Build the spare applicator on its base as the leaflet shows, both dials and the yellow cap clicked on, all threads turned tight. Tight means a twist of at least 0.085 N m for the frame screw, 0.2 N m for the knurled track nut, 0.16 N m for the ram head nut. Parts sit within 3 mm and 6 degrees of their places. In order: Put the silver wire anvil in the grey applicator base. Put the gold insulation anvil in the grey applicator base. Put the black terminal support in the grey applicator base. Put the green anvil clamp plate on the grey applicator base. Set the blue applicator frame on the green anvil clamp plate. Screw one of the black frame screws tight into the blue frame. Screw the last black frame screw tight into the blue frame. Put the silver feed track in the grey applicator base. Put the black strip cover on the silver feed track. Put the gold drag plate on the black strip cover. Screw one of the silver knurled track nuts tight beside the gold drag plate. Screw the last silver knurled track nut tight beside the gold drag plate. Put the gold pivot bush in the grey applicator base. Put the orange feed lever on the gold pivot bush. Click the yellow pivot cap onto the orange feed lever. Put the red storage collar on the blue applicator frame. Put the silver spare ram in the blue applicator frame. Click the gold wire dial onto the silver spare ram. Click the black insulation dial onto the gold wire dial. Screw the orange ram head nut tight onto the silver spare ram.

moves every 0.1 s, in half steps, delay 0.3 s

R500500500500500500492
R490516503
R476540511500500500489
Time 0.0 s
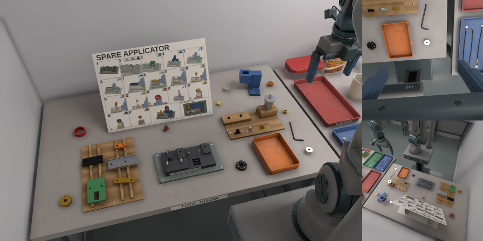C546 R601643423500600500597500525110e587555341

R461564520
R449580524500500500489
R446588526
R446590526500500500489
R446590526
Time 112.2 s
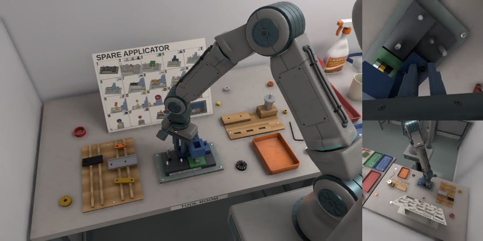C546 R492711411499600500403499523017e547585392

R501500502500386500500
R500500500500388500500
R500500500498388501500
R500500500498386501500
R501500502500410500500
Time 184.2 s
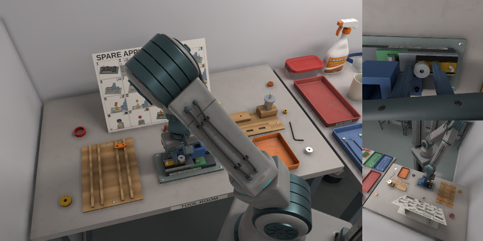C546 R493708399500600501407500464030e489578347

R503418501500476500500
R502400503500466500500
R503390505500460500500
R502390503499458498503
R502390503499456498500
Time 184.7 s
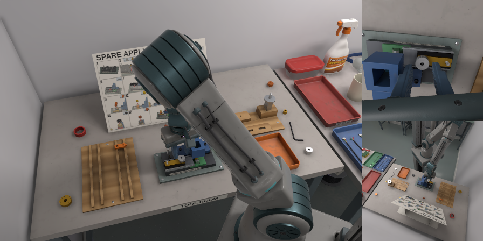C546 R493695399500600501411500454030e498570338

R503390505499456498500
R503388505500456500500
R503392510500456500500
R519416533500448500500
R535448558499440498500
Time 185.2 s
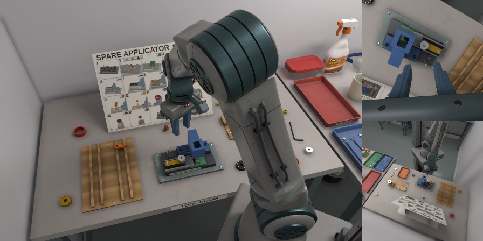C546 R494667400500600501435501424033e521558330

R552494576499444498500
R568534579500452500500
R588554565500456500500
R602556550500456500503
R610556536500458500500
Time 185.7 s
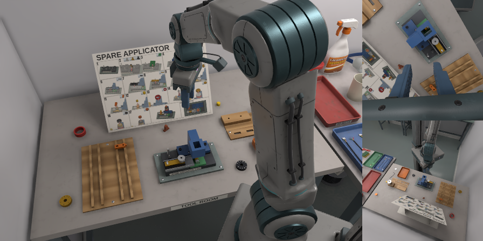C546 R502654412500600501476500403033e522559337

R611556529502458499500
R614556523502458499500
R617556516502456499500
R618556509500456500500
R615556504500458500500
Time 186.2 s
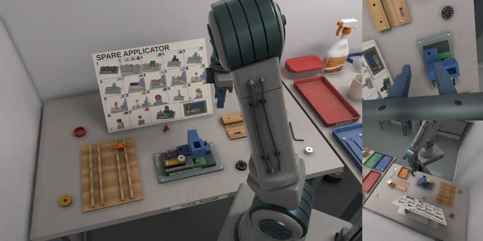C546 R529668424500600500514500401036e521562352

R613556496502458499500
R610556488502458499503
R606556484500458500500
R601556479500458500500
R596556475502456499500
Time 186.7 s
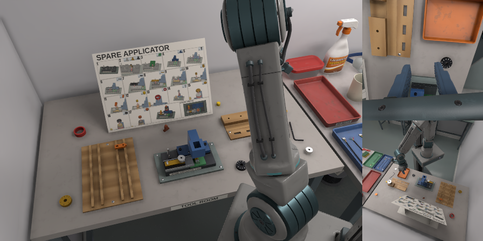C546 R559683425500600500550500413038e530566368

R591554469502456499500
R583554469499458498500
R580556471499458498500
R582556483500454500500
R585554496502454499500
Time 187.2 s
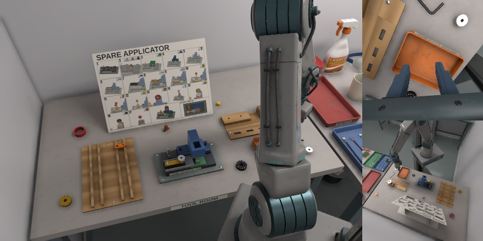C546 R584698419500600501579501438039e548572380

R574548504502464499500
R555538508500476500500
R531522506500488500500
hold
R500500500
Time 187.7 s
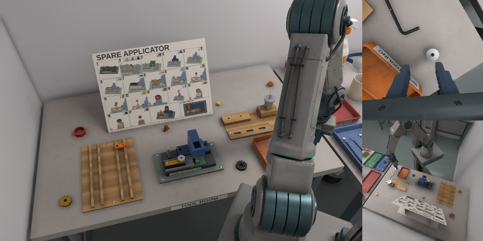C546 R604712416500600501595500469039e567580388

hold
R500502500
R499520498
R497536495
R498536497499500498500
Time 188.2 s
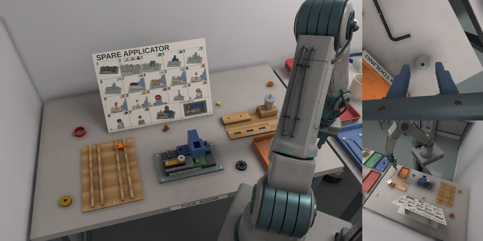C546 R607714417500600501596500473039e568581388

R499524498
R498512501
hold
hold
R500498500500500500461
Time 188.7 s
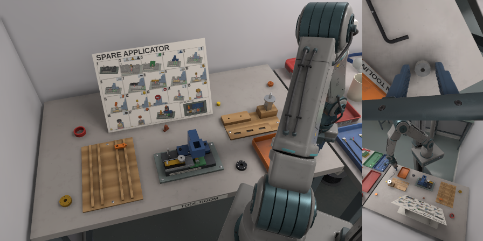C546 R606721416501600500596499473039e571585392

hold
hold
hold
hold
hold
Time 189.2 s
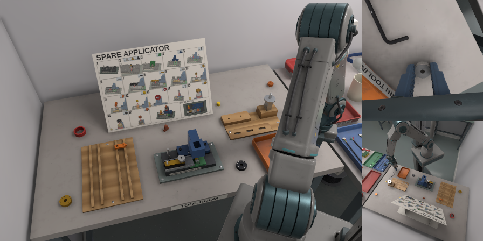C546 R607721417501600500596499473023e571585392

R499478498500498500500
R499452498500494500500
R497424499500472500500
R495408498500446500500
R493396499500430500500
R489390497500424500500
R479392496500418500500
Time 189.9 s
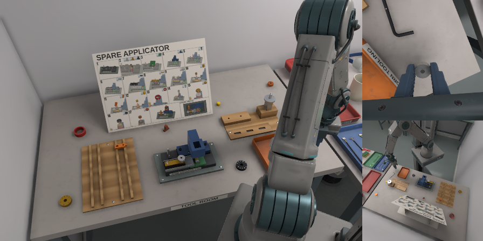C546 R606707416501600501600499492023e566576383

R462404494500412500500
R432434490500412500500
R407464486497414499500
R392488483497418499500
R387496484500420500500
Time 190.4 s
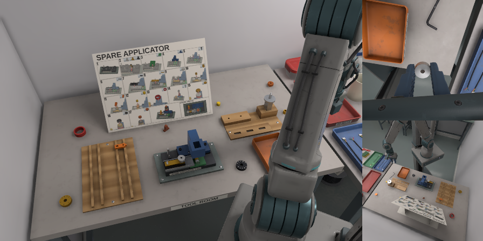C546 R598682415500600501578499562023e560563362

R386500482501422502500
R388500481500422500500
R386502482498422501500
R386500482498424501500
R386500482500424500500
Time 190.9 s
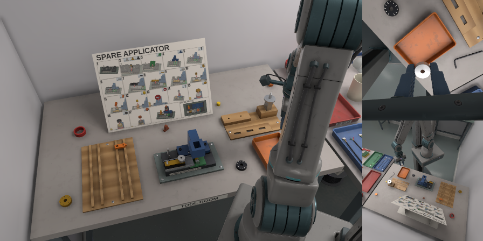C546 R569680410501600501517499599023e552558351

R386500482501424502500
R386500482499422503500
R389500483498422501500
R389500483500422500500
R387500484501424502500
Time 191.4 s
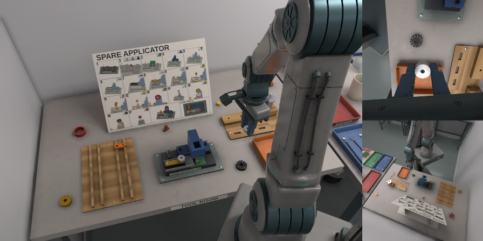C546 R539680405500600501449499586023e546557346

R386500482501424502500
R386500482500422500500
R386500482500422500500
R389504483498422501500
R396522483498416501500
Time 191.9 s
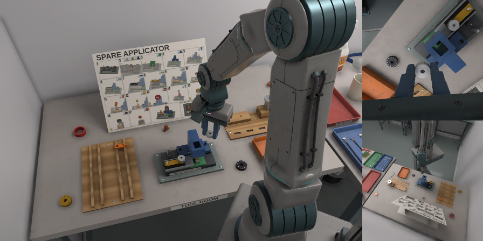C546 R510680400500600501405500532023e540557347

R407544486500412500500
R431572491501412502500
R455590493499420503500
R477582497499440503500
R487560498500460500500e480532553
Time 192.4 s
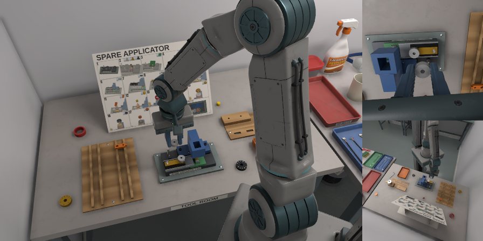C546 R484689396500600500409500458023e530563361

R496536498500480500500e492522534
R500522500e497514523
R501510502e500506512
Re500502504
R500500500
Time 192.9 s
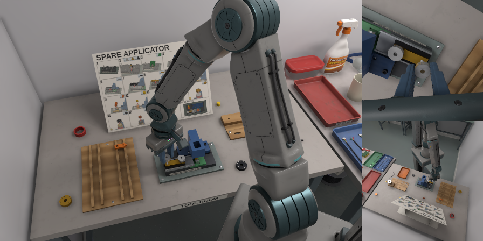C546 R481704396499600499428499431023e525571374

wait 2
R502502499
R502504499503502501500
R502508499
R500508500
R501510502
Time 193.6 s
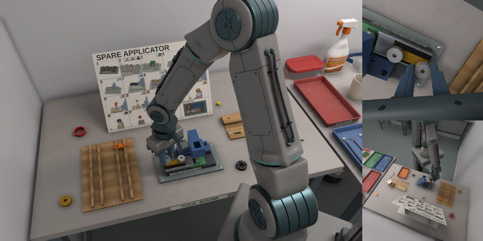C546 R481705396499600500427499431023e524571374

R501512502
R500508500
hold
hold
R500502500500542500500
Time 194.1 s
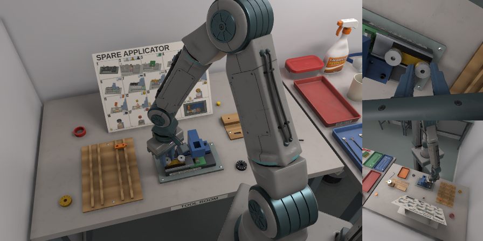C546 R481707396498600501427499431023e523572375

R500502500500586500500
R500502500500606500500
R502502499500608500500
R502502499500610500500
R502502499500610500500
R502502499500610500500
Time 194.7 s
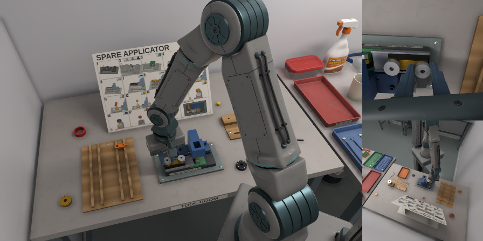C546 R481707396499600501402499481023e518571371

R502502499500610500500
R502502499500608500500
R502502499500608500500
R502502499501610502500
R501502497501610502500e469504474
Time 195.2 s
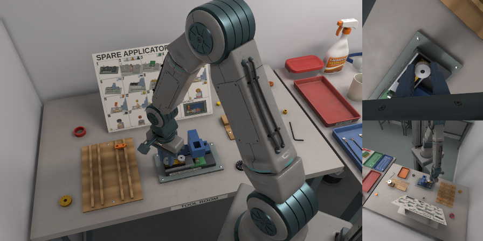C546 R481707396500600501429500571023e511571365

R501502497500610500500
R501502497500610500500
R501502497500608500500
R501502497500608500500
R499502498500610500500
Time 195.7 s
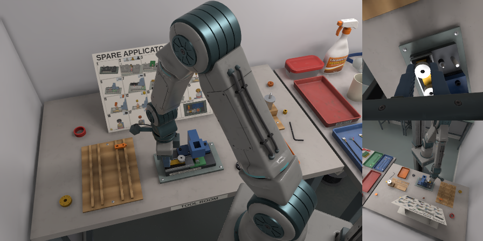C546 R481707396500600500518499598023e504571359

R499502498500610500500
R499502498500608500500
R499502498500608500500e468512472
R499502498500610500500
R499502498500610500500
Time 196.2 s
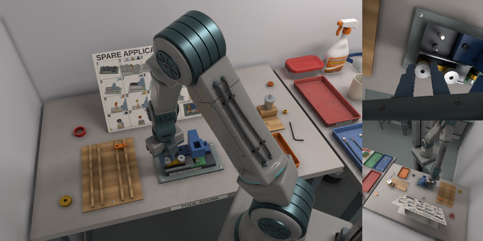C546 R481707396500600500591500541023e497573353

R499502498500608500500
R500502500500608500500
R500502500500610500500e467520470
R500502500501610502500
R500502500501608502500
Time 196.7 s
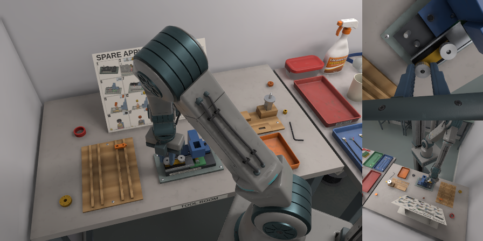C546 R481707396500600500586500449023e490576346

R500502500500600500500
R500500500500566500500e475516480
hold
R500500500500506500500
hold
